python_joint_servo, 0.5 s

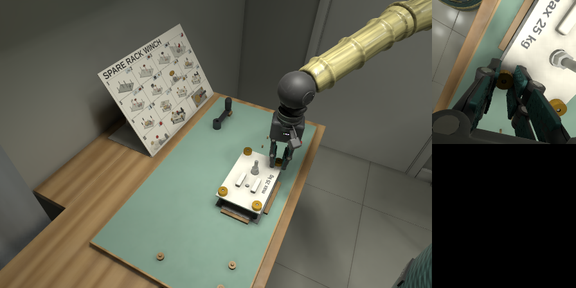R joints 125 43 60 127 -72 -71 -46, 570 -120 90, 0 1 -100, 86 51 0, 20. Torso joints 521. Camera 308 439 701, 49 -54 -69, -73 -69 2
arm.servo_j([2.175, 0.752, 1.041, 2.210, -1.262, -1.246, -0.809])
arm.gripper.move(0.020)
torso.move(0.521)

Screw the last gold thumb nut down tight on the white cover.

arm.servo_j([2.262, 0.706, 0.941, 2.211, -1.225, -1.173, 0.187])
arm.gripper.move(0.012)
